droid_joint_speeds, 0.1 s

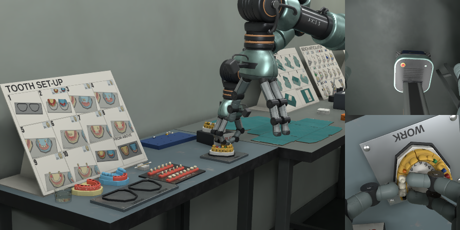R joints -38 28 103 23 -61 2, 208 -372 855, 6 -1 -100, 99 9 6, 8, tips 0 -13 129, 12 12 131, -12 12 131. L joints 32 -12 73 -11 -105 94, 572 144 1061, 0 0 -100, 0 -100 0, 126, tips 0 75 145, 12 -74 147, -12 -74 147. Torso joints 945. Base. Camera 1363 995 1293, -56 -81 -19, -83 56 2

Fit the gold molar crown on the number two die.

[-0.07, 0.09, 0.15, 0.04, -0.06, 0.10, 0.93, 0.000, 0.000, 0.000, 0.000, 0.000, 0.000, 0.000, 0.000, 0.000, 0.00, 0.00, 0.00, 0.00, 0.00, 0.00, 0.00, 0.000, 0.000, 0.000, 0.000, 0.000, 0.000, 0.000, 0.000, 0.000, 0.001, 0.000, 0.000, 0.00]
